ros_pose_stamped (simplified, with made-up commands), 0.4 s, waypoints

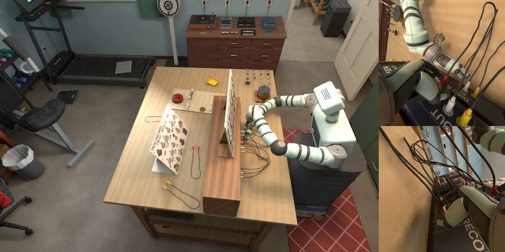R 581 -39 45, 46 44 -77, -5 88 47, 2, tips 15 28 90, 16 48 92, 5 38 52. L 584 -48 158, 35 38 -86, 19 87 46, 2, tips 15 -28 91, 16 -48 92, 6 -38 53. Base. Camera 765 1015 1413, 13 -64 -76, -99 -13 -6
right_pose: {position: {x: 0.5815, y: -0.0389, z: 0.0448}, orientation: {x: 0.036, y: 0.941, z: 0.241, w: 0.234}}
right_gripper: {position: 0.0022}
right_thumb: {thumb_x: 0.0147, thumb_y: 0.0280, thumb_z: 0.0904}
right_index: {index_x: 0.0162, index_y: 0.0479, index_z: 0.0917}
right_middle: {middle_x: 0.0055, middle_y: 0.0376, middle_z: 0.0523}
left_pose: {position: {x: 0.5840, y: -0.0480, z: 0.1583}, orientation: {x: 0.136, y: 0.954, z: 0.221, w: 0.153}}
left_gripper: {position: 0.0020}
left_thumb: {thumb_x: 0.0146, thumb_y: -0.0284, thumb_z: 0.0905}
left_index: {index_x: 0.0162, index_y: -0.0481, index_z: 0.0921}
left_middle: {middle_x: 0.0057, middle_y: -0.0380, middle_z: 0.0526}
base: {forward: 0.0000, left: 0.0000, turn_left: 0.000}

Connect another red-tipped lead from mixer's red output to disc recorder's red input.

right_pose: {position: {x: 0.5844, y: -0.0390, z: 0.0444}, orientation: {x: 0.037, y: 0.941, z: 0.240, w: 0.236}}
right_gripper: {position: 0.0000}
right_thumb: {thumb_x: 0.0147, thumb_y: 0.0319, thumb_z: 0.0884}
right_index: {index_x: 0.0158, index_y: 0.0439, index_z: 0.0896}
right_middle: {middle_x: 0.0054, middle_y: 0.0376, middle_z: 0.0522}
left_pose: {position: {x: 0.5843, y: -0.0482, z: 0.1585}, orientation: {x: 0.135, y: 0.954, z: 0.220, w: 0.154}}
left_gripper: {position: 0.0005}
left_thumb: {thumb_x: 0.0156, thumb_y: -0.0334, thumb_z: 0.0885}
left_index: {index_x: 0.0162, index_y: -0.0431, index_z: 0.0891}
base: {forward: 0.0000, left: 0.0001, turn_left: 0.000}
